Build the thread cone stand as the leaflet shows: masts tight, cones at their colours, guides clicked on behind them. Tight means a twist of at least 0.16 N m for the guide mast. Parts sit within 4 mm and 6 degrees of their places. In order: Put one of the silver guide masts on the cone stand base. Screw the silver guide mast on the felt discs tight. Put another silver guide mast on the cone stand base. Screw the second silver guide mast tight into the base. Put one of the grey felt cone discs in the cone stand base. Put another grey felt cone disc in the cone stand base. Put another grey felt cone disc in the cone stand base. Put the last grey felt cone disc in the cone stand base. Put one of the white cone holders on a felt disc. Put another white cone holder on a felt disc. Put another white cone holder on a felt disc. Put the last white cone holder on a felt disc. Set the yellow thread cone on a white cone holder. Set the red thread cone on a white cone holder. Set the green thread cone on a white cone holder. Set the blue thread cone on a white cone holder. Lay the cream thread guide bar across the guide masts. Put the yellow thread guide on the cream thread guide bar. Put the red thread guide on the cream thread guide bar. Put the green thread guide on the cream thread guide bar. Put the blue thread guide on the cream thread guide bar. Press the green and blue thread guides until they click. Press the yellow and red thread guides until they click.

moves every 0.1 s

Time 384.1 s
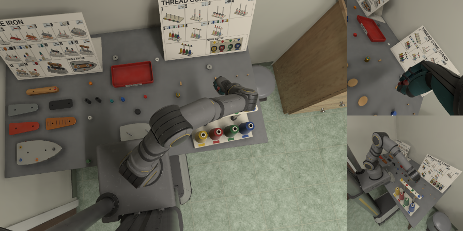C579 R546726320500600501464499593008t513530604i518551605m504551606e499641271

R497469440500521501500
R497474442500521501500
R498479446499520501500
R498488457499517501500
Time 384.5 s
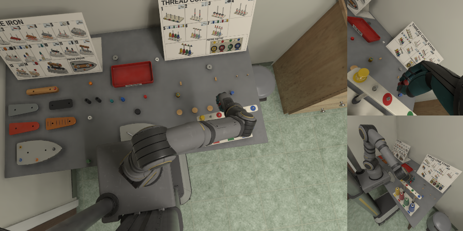C579 R546718302499600501486499599008t513530604i518551605m504551606e490633257

R499497468499514500500
R499501482
hold
R500501498
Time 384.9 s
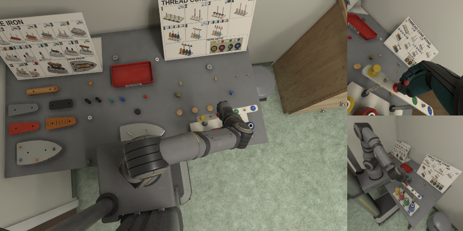C579 R546718296500600501496499600008t513530604i518551605m504551606e486631252

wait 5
R500500502
hold
hold
R499500500501500498500
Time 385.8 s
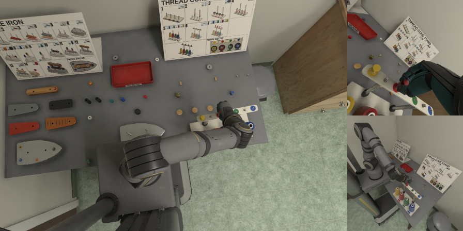C579 R546718296500600501496499600008t513530604i518551605m504551606e486631252

R498502498503500493500
R497504497503500491500
R498506498
R499507500501500496500
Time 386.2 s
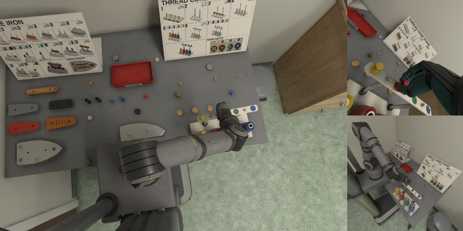C579 R545719295507600504496497600008t513530604i518551605m504551606e484630249

R500507501t502515494m500492496
hold
hold
hold
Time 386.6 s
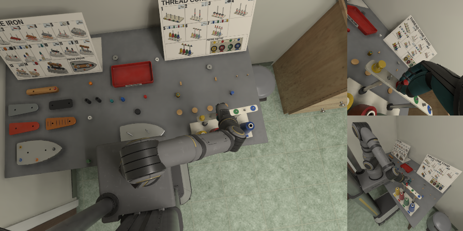C579 R545721295508600504496496600007t513530604i518551605m503550605e484630250

hold
Rt501511497i499494498m501495498
Rt500503499i500498499m500498499
Rt500499500i500501500m500501500
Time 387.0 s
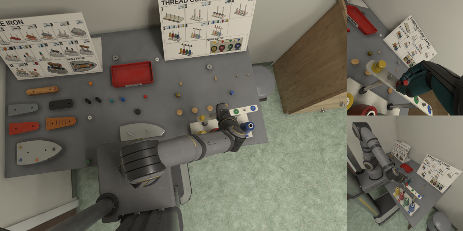C579 R545721295508600504496496600008t514529605i518551605m504550605e484630250

Rt500499500i500502500m500502500
Rt500499500i500502500m500502500
Rt500498500i500502500m500503500
Rt500493500i500506500m500506500
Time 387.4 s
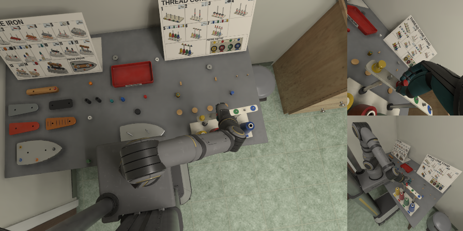C579 R545721295508600504496496600013t513527605i518553605m503553605e484630250

Rt500489500i500510501m500509500
Rt499491500i500507501
hold
Rm500502500
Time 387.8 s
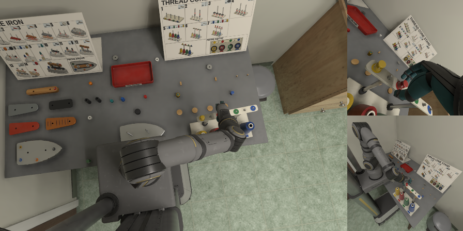C579 R545721295508600504496496600031t513518605i518562606m503561605e484630250

hold
R500492501
R500478501
R500463501
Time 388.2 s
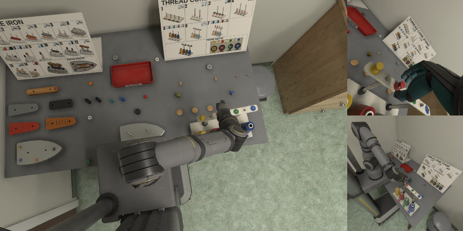C579 R545717295508600504496496600032t513517605i518562606m503562605e483630249

R499451501
R499449501
R500453500
R501464500
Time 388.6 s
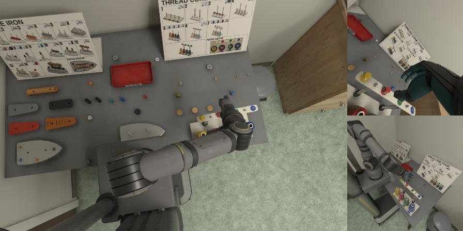C579 R545702295508600504496496600032t513517605i518562606m503562605e477629243

hold
hold
R500497501
hold
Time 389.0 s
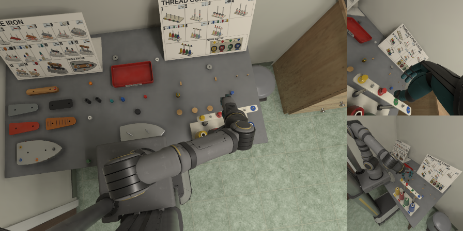C579 R545698295508600504496496600032t513517605i518562606m503562605e476629241

hold
B500499500
B497491500
B491477500
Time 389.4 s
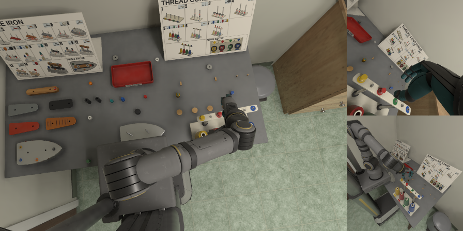C579 R547698295509600504496496600032t513517605i518562606m503562605e477629241

B485463500
B482454499
B482453499
B485460500
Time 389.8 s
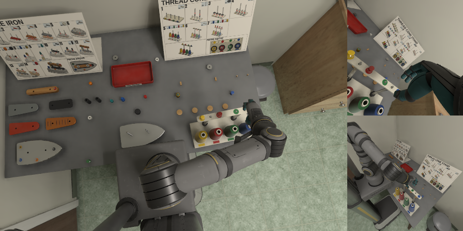C579 R567698290508600504496496600032t513517605i518562606m503562605e495629237

B490473500
hold
hold
hold
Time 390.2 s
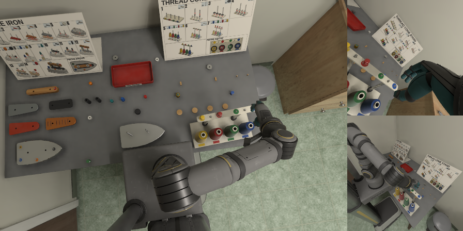C579 R571698290508600504496496600032t513517605i518562606m503562605e502629236

hold
hold
hold
hold
R498499503500492500500
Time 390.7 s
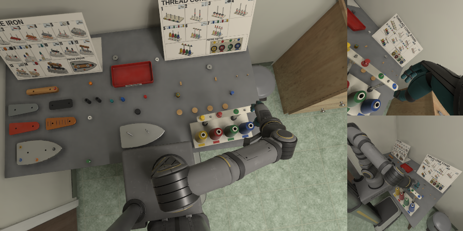C579 R572698289508600504496496600032t513517605i518562606m503562605e502629236

R495499505500485500500
R491499508500479501500
R486499512499477501500
R480499515499476501500
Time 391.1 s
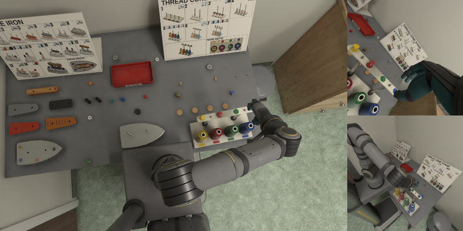C579 R569698291507600505477496597032t513517605i518562606m503562605e505629239

R474500518499475501500
R468501520499475501500
R463502521499475501500
R458503521499476501500
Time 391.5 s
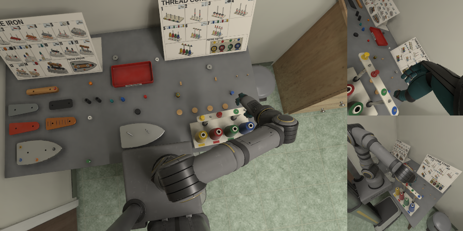C579 R560698297505600506452497587032t513517605i518562606m503562605e506629241

R454504520500476501500
R449505519500476501500
R445505518500475501500
R441506516499475501500
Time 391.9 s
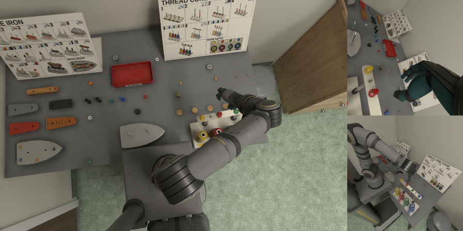C579 R544700303503600506430497572032t513517605i518562606m503562605e504629240

R438506514499475501500
R436507510499476500500
R433508507499476500500
R431510503499476500500
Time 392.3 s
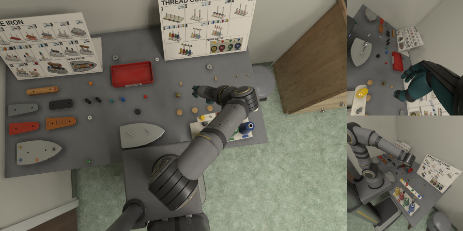C579 R524702306501600506413498550032t513517605i518562606m503562605e501629237

R430511500499476501500
R430512497499476501500
R429512493499476501500
R429512489499477501500
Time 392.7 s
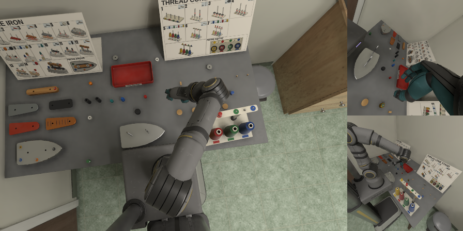C579 R501706305500600505403498525032t513517605i518562606m503562605e498629234

R430513486499477500500
R432514483499478500500
R433515481499478500500
R434515478499479501500
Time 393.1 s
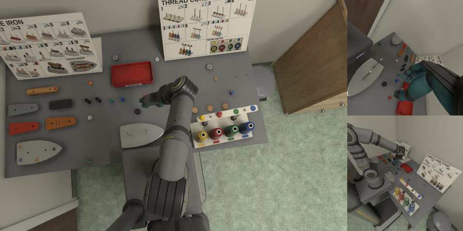C579 R479710300499600503400499500032t513517605i518562606m503562605e498629232

R434516475499479501500
R436517472500479501500
R437518470500479500500
R438519469500479500500
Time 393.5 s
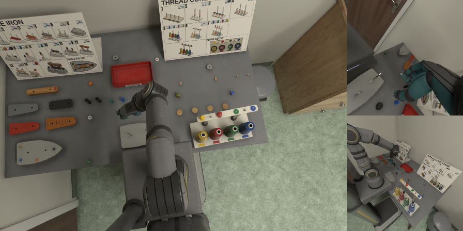C579 R458715291499600503403499477032t513517605i518562606m503562605e497629233

R439521467499479500500
R441522466499479501500
R442523464499479501500
R444524462499479501500
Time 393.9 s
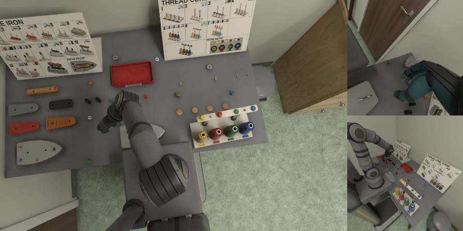C579 R439722280499600501411500455032t513517605i518562606m503562605e495629241

R445526461499478500500
R447529460500478500500
R449531460500477500500
R452534461500477501500e467521549
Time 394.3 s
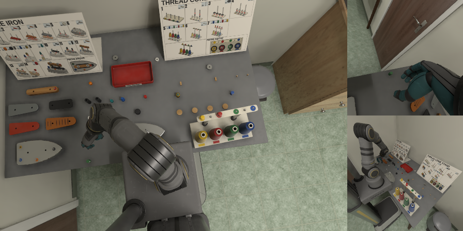C579 R422732266500600501425501434032t513517605i518562606m503562605e488632254

R456536462499476501500
R461539465499476501500
R466542468499477500500
R472546472500481500500
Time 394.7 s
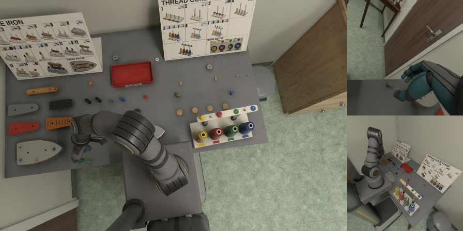C579 R409744254500600500445500417032t513517605i518562606m503562605e474641268

R479548478500487500500
R487547485500492501500
R493541492
R497528496
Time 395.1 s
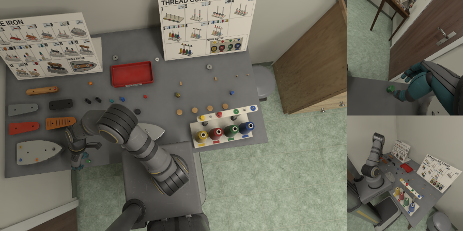C579 R403759248500600499456500410032t513517605i518562606m503562605e463653274

hold
R501505500
R501501501
hold
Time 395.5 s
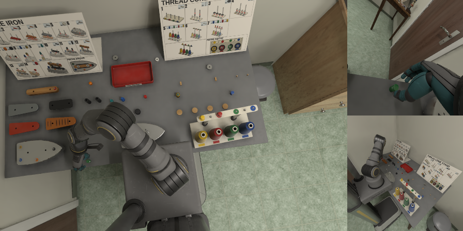C579 R403763248500600500456500410032t513517605i518562606m503562605e461655276

hold
R502505501
R502511501
R503516501
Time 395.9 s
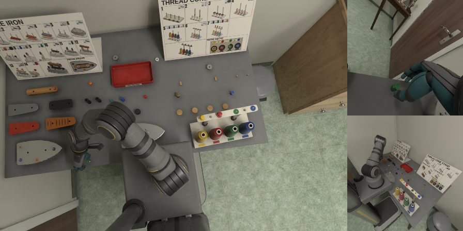C579 R403765248500600500456500410032t513517605i518562606m503562605e461656276

R503517500
R502515500
R501511500t500504500i499495500m500497500
R501507500t500506500i499493500m500495500
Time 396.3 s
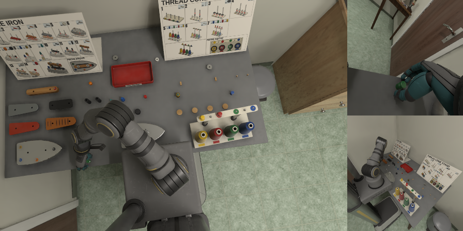C579 R403769248500600500456500410031t513517605i518561606m503562605e459660278

R501504501t500506500i500493500m500495500
R501502501t500505500i500493500m500495500
Rt500505500i500493500m500495500
Rt500504500i500493500m500495500
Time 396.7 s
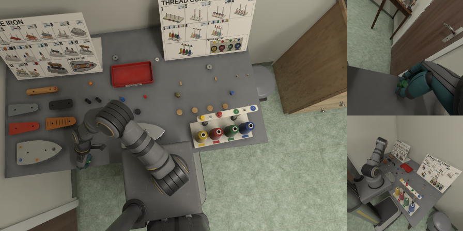C579 R403770248500600500456500410015t513525605i518551606m503554605e459661279

Rt500505500i500492499m500495500
Rt500501500i500497499m500495500
Rm500495500
Rm500495500
